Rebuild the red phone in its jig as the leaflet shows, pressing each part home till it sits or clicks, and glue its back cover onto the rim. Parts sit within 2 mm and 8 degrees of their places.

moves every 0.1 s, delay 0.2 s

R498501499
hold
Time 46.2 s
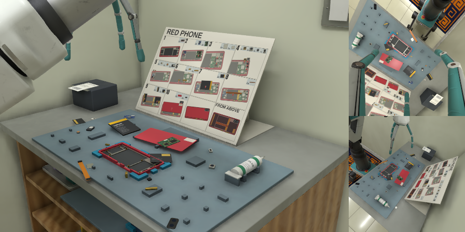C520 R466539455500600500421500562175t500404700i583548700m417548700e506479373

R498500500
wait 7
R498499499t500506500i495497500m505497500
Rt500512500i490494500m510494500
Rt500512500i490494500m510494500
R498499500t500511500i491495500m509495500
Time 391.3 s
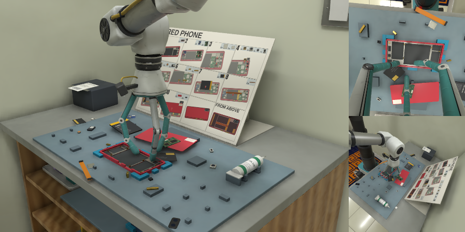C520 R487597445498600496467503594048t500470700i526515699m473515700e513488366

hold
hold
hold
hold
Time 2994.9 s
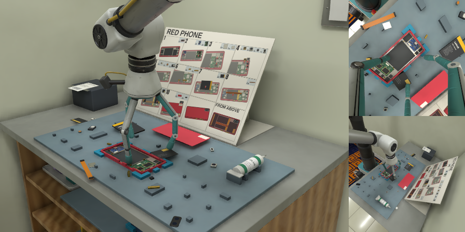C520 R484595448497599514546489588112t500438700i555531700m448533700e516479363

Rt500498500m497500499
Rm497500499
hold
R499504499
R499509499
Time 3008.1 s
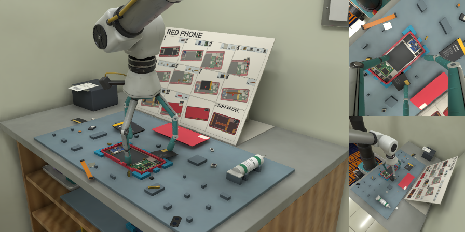C520 R483595449496599514543489590116t500436699i555531700m442530699e516479364

Rm504504501
hold
Rm504505502
Rm505505502
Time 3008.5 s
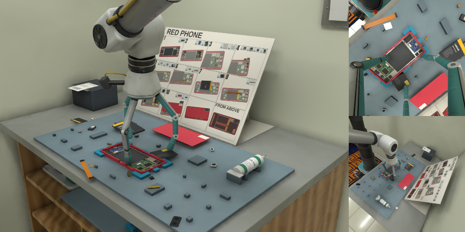C520 R483595449496599514543490590116t500436699i555531700m442530698e516478364

Rm505506502
hold
Rm505505502
hold
Rm504504501
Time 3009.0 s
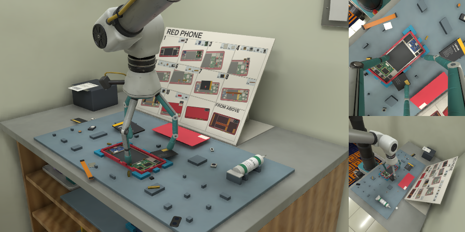C520 R483595449496599513543489590115t500436699i555531700m444532699e516478364

Rm504503501
hold
R498508499m503501501
hold
R498507499m502500501
R499502498501502501500m502499501
R500497497501504500500
R500496497501505500500m501498501
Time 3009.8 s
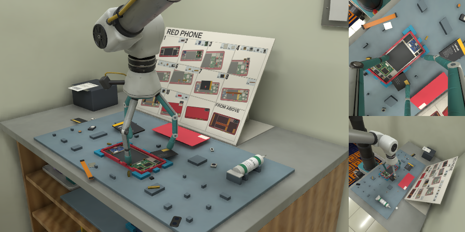C520 R483595449496599514543489590116t500435699i555531700m446535700e516478364

R499496498m500497500
Rm498498499
Rm498499499
hold
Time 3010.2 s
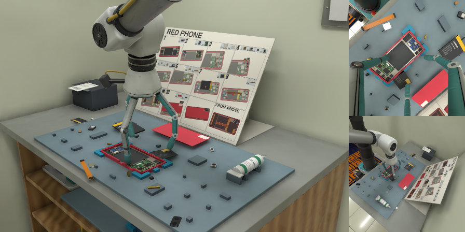C520 R484594448497599514547489588114t500436700i555531700m447533700e516478363

Rm499500500
R499503499
R499508499
R498511500500498501500e499501507
R496509501500495501500
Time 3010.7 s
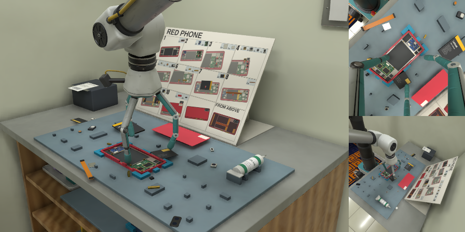C520 R484594448496599515547489588115t500436700i555531700m445532700e516478362

R496507501500494501500
R496507501500495501500
hold
Rm504502501
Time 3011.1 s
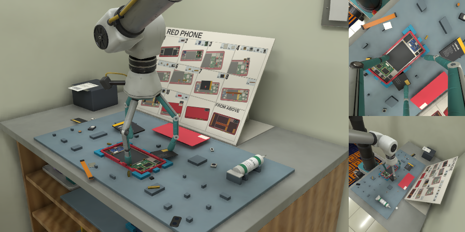C520 R483595449495599514543489590116t500435699i555531700m442530699e516478364

Rm504503501
Rm505503501
Rt500502500
Rm505502501
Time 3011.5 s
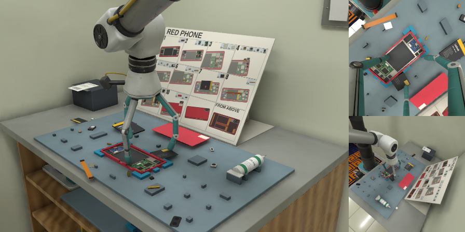C520 R483595449496599514542490590117t500435699i555531700m442531699e516478365

hold
Rt500502501m505501502
hold
R498508499
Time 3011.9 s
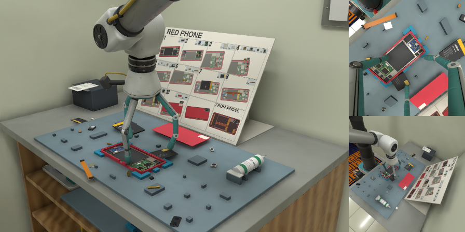C520 R483595449496599514542489590116t500435699i555531700m444533699e516478365

hold
Rt500503501m505500501
Rm504499501
Rm504499501
hold
Rt500503500m504498501
R498505498501501501500t500503500
R499499497501504501500
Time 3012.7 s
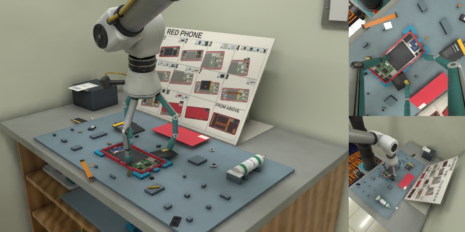C520 R483595449496599514542489590116t500435700i555531700m445533699e516478365

R500496497501505501500t500503500
Rm502497501
R498497498t500499500
Rt500498500m497500500
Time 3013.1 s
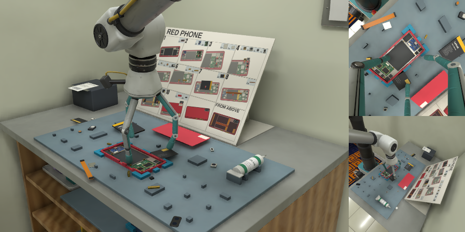C520 R484595448496599514546489588111t500438700i555531700m448532700e516478364

Rt500498500m497501499
Rm497501499
Rt500499500
R498505499
R498510500
R497511500500497500500
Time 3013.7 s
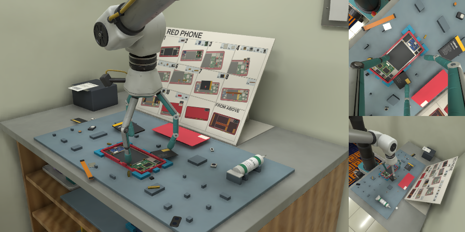C520 R484594448496599515546489588114t500436700i555531700m445532700e517477363

R496508501500495500500
R496507501500495501500
hold
R498507500500498501500
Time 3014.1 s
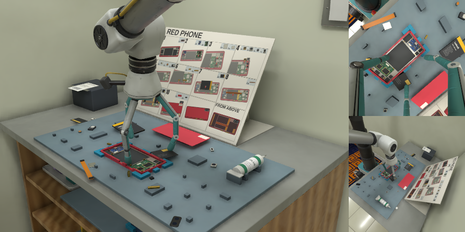C520 R483595448496599514544489589116t500436699i555531700m443531699e516478364

Rm504502501
hold
R498507499501499501500t500501500m505502502
hold
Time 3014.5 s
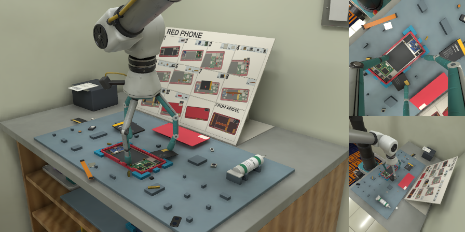C520 R483595449496599513542490590117t500435699i555531700m442531699e516478365

Rm505502502
hold
Rm505501501
Rt500502501m505501501
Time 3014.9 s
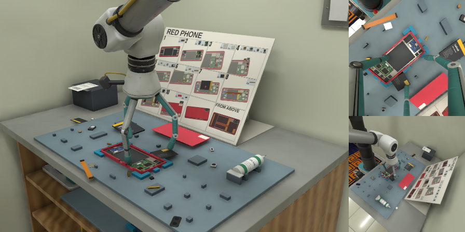C520 R483595449496599514542489590116t500435699i555531700m443532699e516478365

hold
hold
Rm505500502
hold
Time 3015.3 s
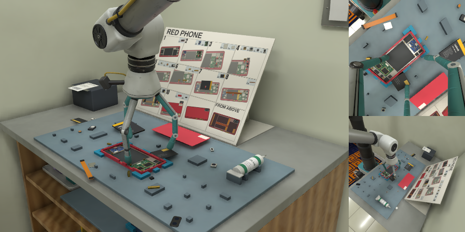C520 R483595449496599514542489590116t500435699i555531700m444533699e516478365

Rm505499502
Rm505499501
R499507499
R500502498501502501500t500503501m505498501
R501497497501505501500
R500496497501505501500
Rm501497500
